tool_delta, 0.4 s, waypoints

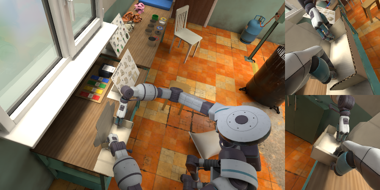R 2 1284 779, 0 100 1, -36 1 -93, 16, tips 23 61 147, 30 95 154, 6 98 154. L -71 1305 566, -31 95 -3, 16 2 -99, 0, tips 21 -44 152, 26 -61 153, 6 -61 154. Base. Camera 1328, 10 77 63, 99 -13 0

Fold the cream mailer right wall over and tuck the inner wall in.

R499506505500500500486t502512494i500482496m500494499 L503504516498499500500t504473489i503516493m501508496 B500500500
